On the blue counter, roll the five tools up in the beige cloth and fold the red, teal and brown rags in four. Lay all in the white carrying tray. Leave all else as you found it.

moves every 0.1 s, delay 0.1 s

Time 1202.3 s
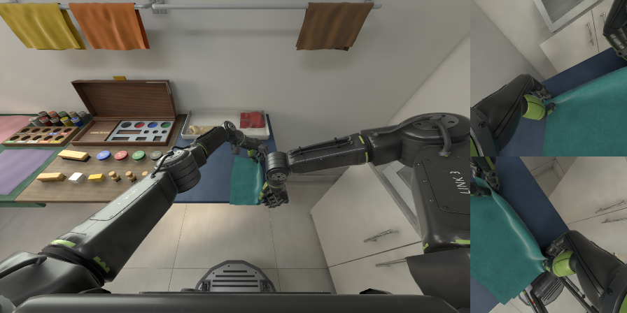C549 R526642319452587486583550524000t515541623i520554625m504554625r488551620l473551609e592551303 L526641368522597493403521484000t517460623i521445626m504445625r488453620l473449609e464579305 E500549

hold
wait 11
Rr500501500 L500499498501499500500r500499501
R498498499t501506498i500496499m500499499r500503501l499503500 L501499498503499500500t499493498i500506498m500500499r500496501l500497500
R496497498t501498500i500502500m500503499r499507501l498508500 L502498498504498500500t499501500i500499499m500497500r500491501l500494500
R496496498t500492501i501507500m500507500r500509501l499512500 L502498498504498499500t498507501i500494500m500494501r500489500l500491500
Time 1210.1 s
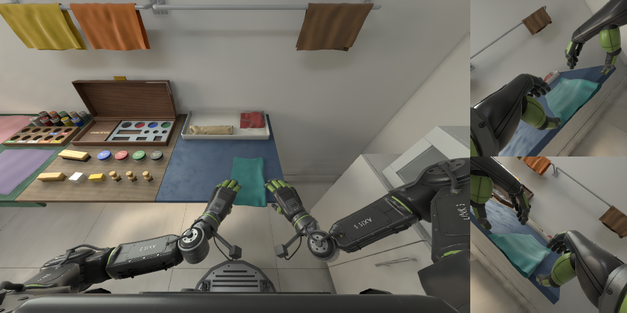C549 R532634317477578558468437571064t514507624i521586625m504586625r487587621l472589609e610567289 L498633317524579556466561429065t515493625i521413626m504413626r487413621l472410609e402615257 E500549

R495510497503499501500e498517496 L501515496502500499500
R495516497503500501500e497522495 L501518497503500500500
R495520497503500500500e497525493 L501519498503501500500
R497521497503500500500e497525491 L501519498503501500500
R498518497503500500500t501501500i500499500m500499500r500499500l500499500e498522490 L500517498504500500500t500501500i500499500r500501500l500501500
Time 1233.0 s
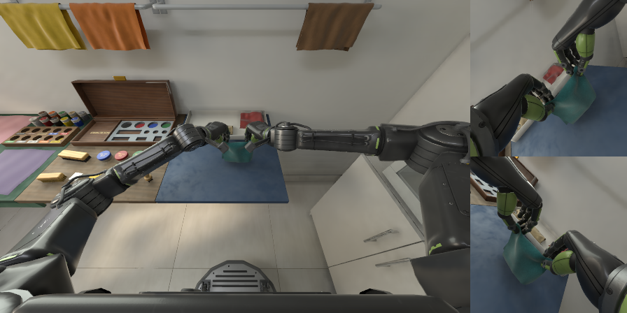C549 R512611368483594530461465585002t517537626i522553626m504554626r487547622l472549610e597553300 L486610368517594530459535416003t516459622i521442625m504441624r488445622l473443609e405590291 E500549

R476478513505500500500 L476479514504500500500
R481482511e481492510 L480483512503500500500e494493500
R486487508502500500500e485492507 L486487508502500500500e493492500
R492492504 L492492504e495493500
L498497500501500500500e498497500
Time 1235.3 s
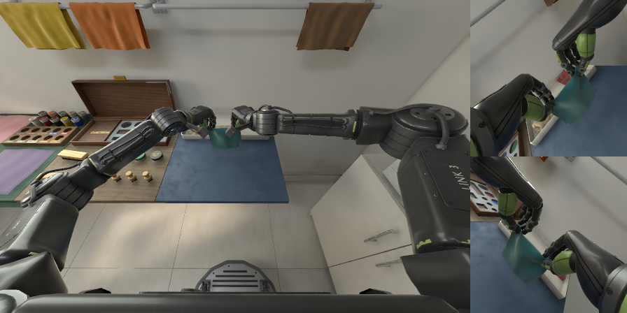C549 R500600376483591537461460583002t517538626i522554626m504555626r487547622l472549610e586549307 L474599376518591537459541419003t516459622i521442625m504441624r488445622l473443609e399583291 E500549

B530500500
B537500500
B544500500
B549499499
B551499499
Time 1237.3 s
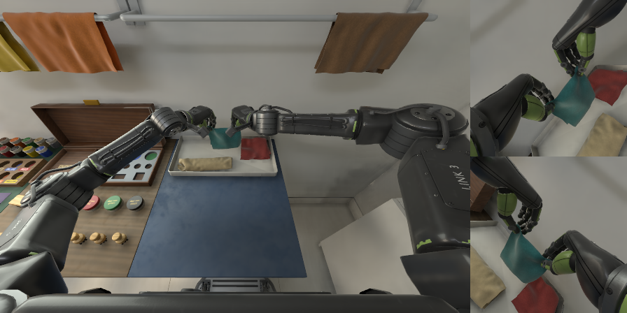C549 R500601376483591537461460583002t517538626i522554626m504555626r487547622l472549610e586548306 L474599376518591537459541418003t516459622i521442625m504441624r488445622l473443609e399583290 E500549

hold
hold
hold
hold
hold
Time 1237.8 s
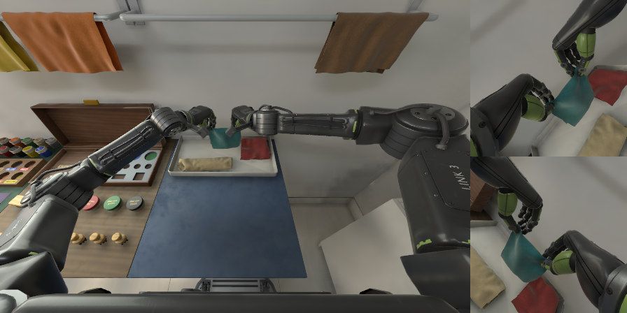C549 R500601376483591537461460583002t517538626i522554626m504555626r487547622l472549610e586548306 L474599376518591537459541419003t516459622i521442625m504441624r488445622l473443609e399583290 E500549

hold
hold
hold
hold
hold
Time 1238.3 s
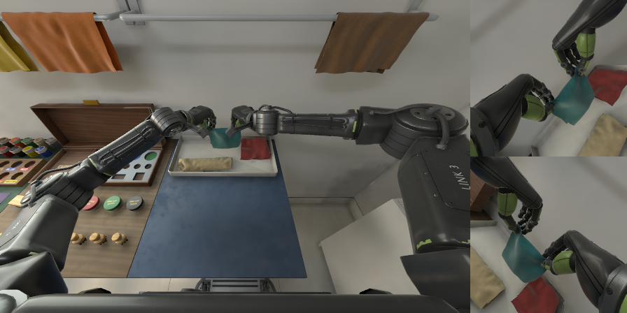C549 R500601376483591537461460583002t517538626i522554626m504555626r487547622l472549610e586548306 L474599376518591537459541419003t516459622i521442625m504441624r488445622l473443609e399583290 E500549

R500499507501500500500 L500499507501500500500
R500499516502500500500 L500499515502500500500
R501500522503500500500 L500500522502500500500
R501500525503500500500 L500501525502500500500
R501499524503500500500 L501500524503500500500
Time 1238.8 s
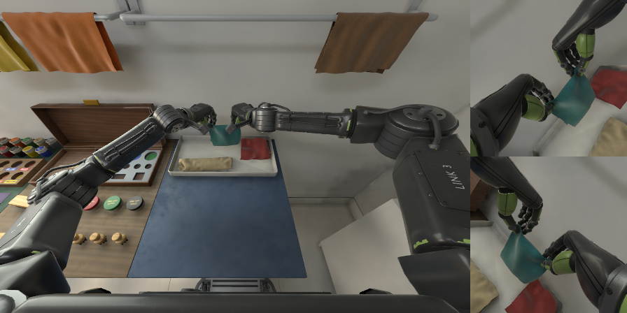C549 R500601382483591539461458582002t517538626i522554626m504555626r488547622l472549610e584550307 L474599383518591538459542419003t516459622i521442625m504441624r488445622l473443609e401583292 E500549

R501499521503500501500 L500500521503500500500
R500501518503500501500e488502504 L500502518503500500500
R501504516e487503505 L501503515
R501505514502501500500 L501505514502500500500
R501508512502500500500 L500508512503500500500
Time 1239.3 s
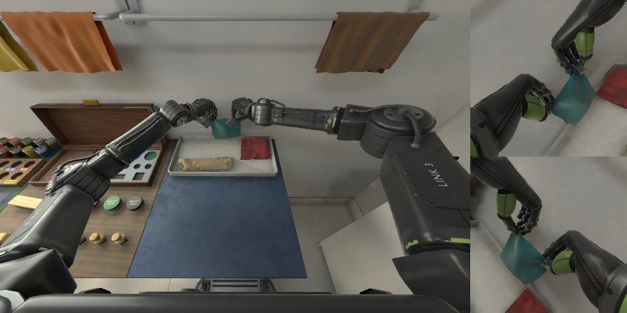C549 R500602394483589543461454580002t517538626i522554626m504555626r488547622l472549610e577551309 L474601394518589542458545421003t516459622i521442625m504441624r488445622l473443609e407582297 E500549

R500509509502500500500 L501511508
R500511506 L500511505
R501512502 L500511502
R501513499501500500500 L501513499
R500514498 L501515497
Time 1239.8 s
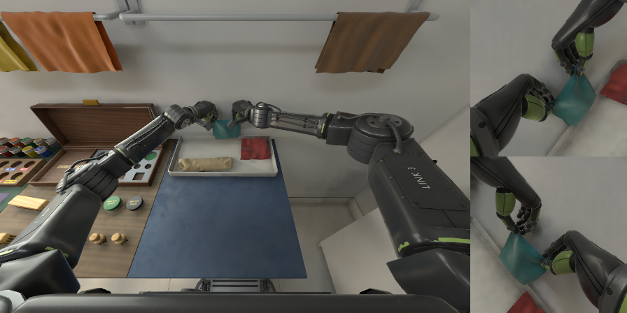C549 R501608399483588544461453579002t517538626i522554626m504555626r488547622l472549610e574557310 L474607399518588544459547422003t516459622i521442625m504441624r488445622l473443609e411584297 E500549

R500515497 L500516496
R500515494 L500515494
R500515491 L500514491
R501514488 L500513488
R501513486 L500513486
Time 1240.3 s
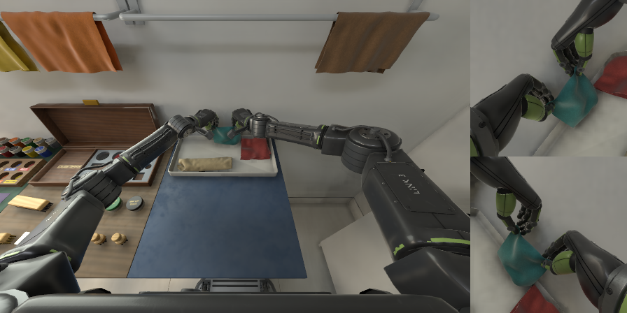C549 R500617397483588545461452579002t517538626i522554626m504555626r488547622l472549610e574565309 L474615397518588544459547422003t516459622i521442625m504441624r488445622l473443609e411588295 E500549

R501512487e505509496 L500512486
R501511488e502508498 L501510487
R500510488e503507497 L501510488
R500510488e502511497 L500510488
R501510488e504509496 L500509488
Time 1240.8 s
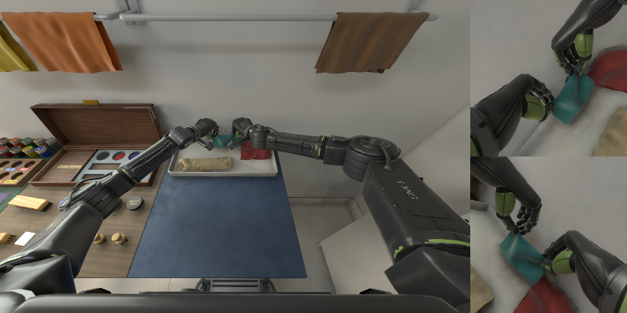C549 R500624391483588545461452579002t517538626i522554626m504555626r488547622l472549610e577570307 L474623391518588544459547422003t516459622i521442625m504441624r488445622l473443609e409594290 E500549

R500509488e502509497 L500509488
R500509488e503509496 L500509488
R500509488 L500509488
R500509488 L501509487
R500508487 L501508487
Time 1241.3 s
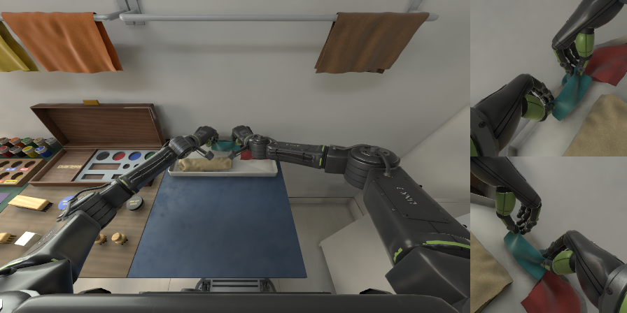C549 R500630385483588545461452579002t517538626i522554626m504555626r488547622l472549610e580575305 L474628385518588544459547422003t516459622i521442625m504441624r488445622l473443609e407599285 E500549

R501508488 L500507488
R501507489 L500507488
R500506490 L500506490
R500505491 L500505491
R500505491499500500500 L500504491
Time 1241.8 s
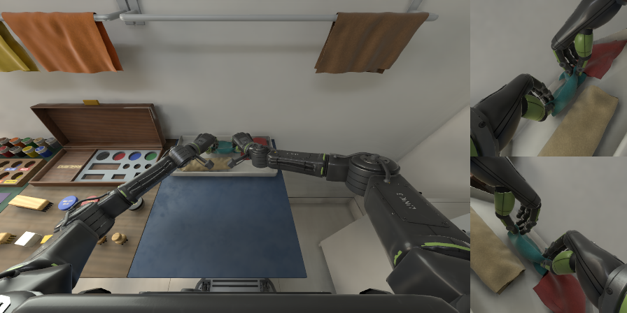C549 R500634379483588545461452579002t517538626i522554626m504555626r488547622l472549610e582580303 L474633379518588544459547422003t516459622i521442625m504441624r488445622l473443609e406603280 E500549

R500504491 L501504491499500500500e497500497
R501503493499500500500 L501503493
R501502495 L500502495499500500500
R500501497
R500500498 L500500498
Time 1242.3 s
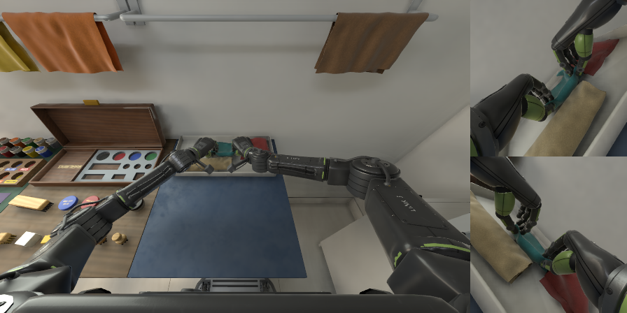C549 R500637376483588544461453579002t517538626i522554626m504555626r488547622l472549610e583581302 L474635376518588543459547422003t516459622i521442625m504441624r488445622l473443609e404604278 E500549

hold
hold
hold
hold
hold
hold
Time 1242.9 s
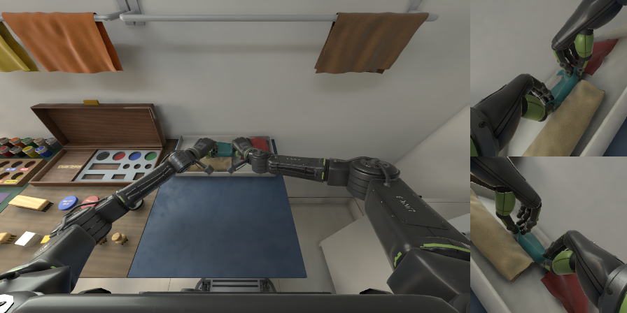C549 R500637375483588544461453579002t517538626i522554626m504555626r488547622l472549610e583582301 L474636375518589543459546422003t516459622i521442625m504441624r488445622l473443609e404604278 E500549

hold
hold
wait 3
R500498500 L501498500501500500500
R499497501501500500500t499514495i499493497m500496497r500503500l500503500 L502497501t500493498
R499497502t499503498i499501499m500502499r500511501l499508500 L502497502501500500500t500497499i500504499m500501500r500499500l500499500
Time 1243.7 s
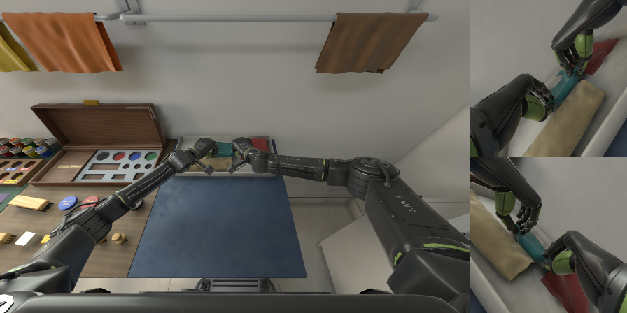C549 R500637375483588544461453579002t517538626i522554626m504555626r488547622l472549610e582582302 L474636376518588543459547422003t516459622i521442625m504441624r488445622l473443609e404604278 E500549

R499497502502500500500t498499499i499503499m500503499r500506499l500510500 L502497502502500500500t499506501i500498500m500497501r500493500l500494500
R499496502t498490499i500511499m501510499r500514500l500512500 L502497502t499511502i500494501m500495501r500491500l500492500
R499497501501500500500t499494499i500506499m501505499r500507500l500506500 L503497502501500500500t499513502i500492501m500494501r500491500l500492500
R499496502501500500500t499489499i500511500m500509500r500512500l500507500 L502496502501500500500t500510501i500493500m500494500r500493500l500493500
R499497501t500494500i500505501m500505501l500508500 L502496501501500500500t500506500i500495500r500495500l500495500
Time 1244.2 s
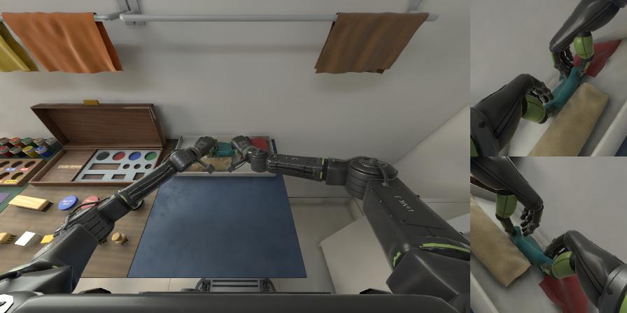C549 R499636377484587546461452578016t515531624i521562625m504563625r487561622l472562609e582582302 L475635377518587545459548423017t515469624i521437625m504436625r488436622l473435609e406604279 E500549

R500496500t500495500i500505500m500505500r500507500l500508500 L500496500t500504500i500496500m500497500r500496500l500496500
R501495499t501497500i500503500m500504500r500505500l500507500 L499495499t500503500i500496500m500497500r500496500l500496500
R502493497r500503500e503495501 L498493497
R503492495t500497500i500502500m500503500r500502500l500503500e504494501 L497492495t500502500m500497500r500498500l500497500
R505491494m500501500e506494500 L496491494t500502500
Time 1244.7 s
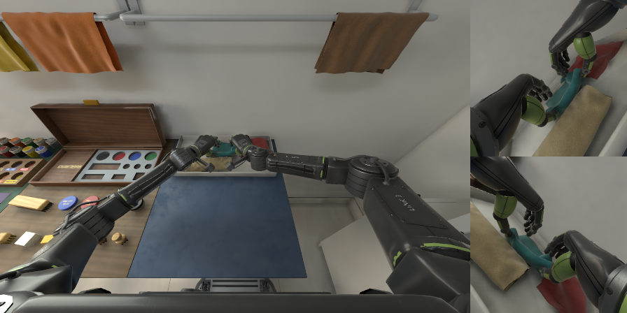C549 R499634377484587546461451578031t515524624i521570625m504570625r487571621l472572610e582581302 L475633377518587546459549423031t515476624i521430625m504430625r488429622l473428609e405604279 E500549

R506490494i500502500m500501500r500501500e508494499 L496490494t500502500i500499500r500499500
R506488492l500501500e509492499 L495488493
R506486491499500500500t500499500m500501500r500501500e510490499 L494485492499500500500t500501500i500499500m500499500r500499500l500499500
R507482490498500500500e510486500 L493481491498500500500
R508480489497500500500m500501500r500501500l500501500e512484499 L493479490497500500500t500501500i500499500
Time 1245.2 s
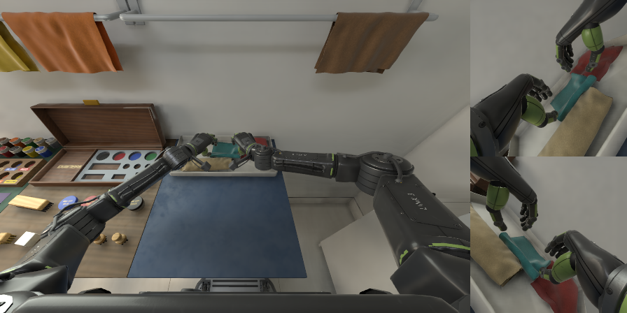C549 R502628374483587546461451578035t515522624i521572625m504572625r487572621l473574610e587576302 L472627374518587545459549423035t515478624i521428625m504428625r488428622l473426609e401601277 E500549

R509478489497500500500e512482499 L492479489497500500500
R508480490497500500500e511483499 L492480489497500500500
R507482491e509485499 L493482491
R505486493498500500500 L495485494498500500500
R503492496 L498491496
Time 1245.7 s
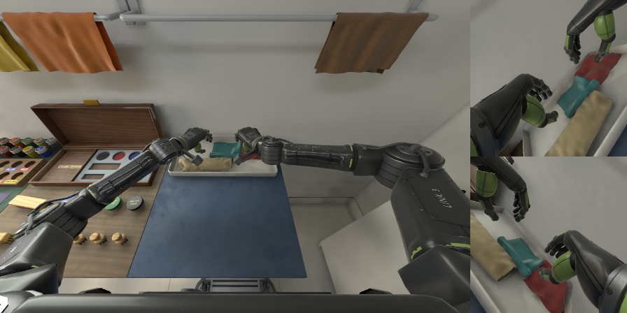C549 R506618369483589542461455580036t515522624i521572625m504573625r487573622l473575610e593568301 L467617369518589541459545421036t515479624i521427625m504428625r488427622l473425609e394595277 E500549

R502497498
L500500499
hold
hold
hold
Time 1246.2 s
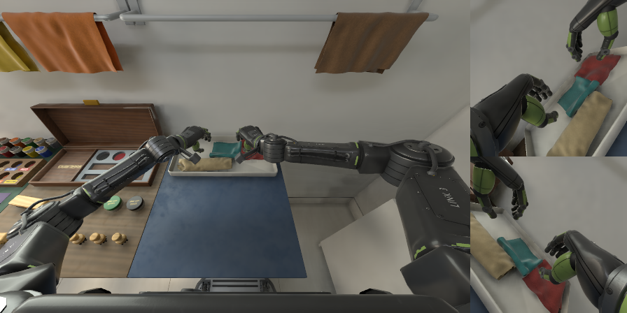C549 R507616368484590540461456581036t515522624i521572625m504573625r487573622l473575610e594566301 L467615368518590540459544420036t515479624i521427625m504428625r488427622l473425609e393594277 E500549

hold
R500499499
hold
hold
hold
hold
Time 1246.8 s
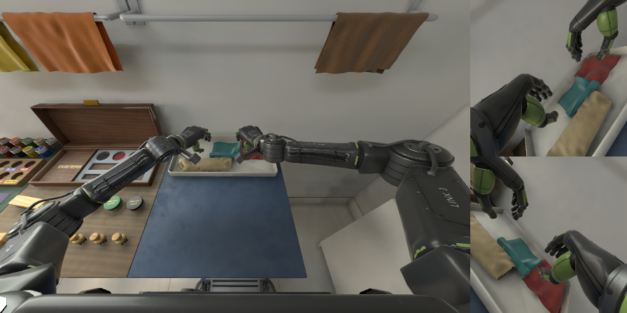C549 R507616368484590541461456581036t515522624i521572625m504573625r487573622l473575610e594566301 L467615368518590540459544420036t515479624i521427625m504428625r488427622l473425609e393594277 E500549

hold
hold
hold
hold
R500496499 L501496499
R500490499e500491500 L501489499e500490502
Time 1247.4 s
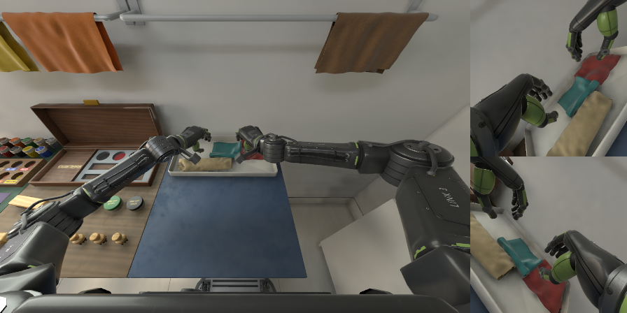C549 R507616368484590540461456581036t515521624i521572625m504573625r487573622l473575610e594566301 L467615368518590540459544420036t515479624i521427625m504428625r488427622l473425609e393594277 E500549

R501481499e500483500 L500481499e500482502
R501476499e500479500 L500476499e500478501
R501477499e500479500 L500477499e501479501
R500481499e499481500 L500480499e501480501
R500489499e499487500 L501489499e502486500
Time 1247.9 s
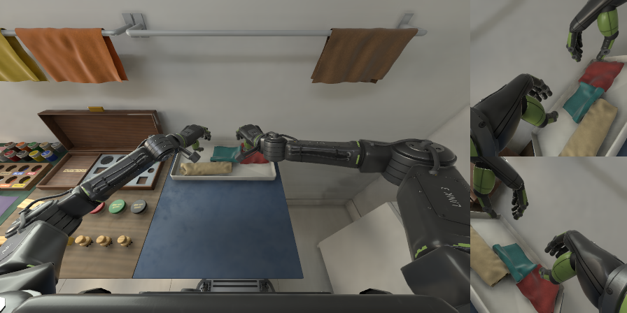C549 R507615368483590541461456581036t515521624i521572625m504573625r487573622l473575610e594566301 L467613368518590540459544420036t515479624i521427625m504428625r488427622l473425609e393594277 E500549

Le502495500
hold
hold
hold
hold
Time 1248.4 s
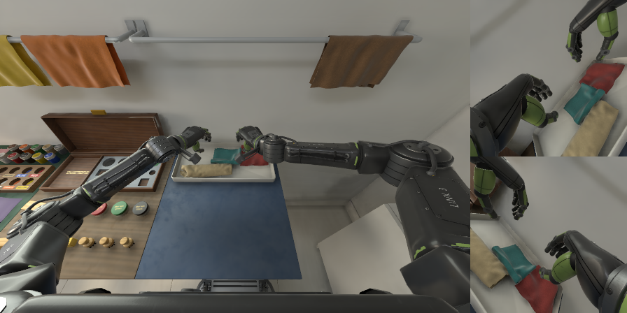C549 R507617368484590540461456581036t515521624i521572625m504573625r487573622l473575610e594566301 L467615368518590540459544420036t515479624i521427625m504428625r488427622l473425609e393593277 E500549

R506488495500501501500 L503489495500498500500
R512478490501503501500 L507478490501497499500
R517470486501504502500 L512469486501496499500
R520467484501505502500 L513466484501495499500
R523462483501506502500e519480488 L514462483501494498500
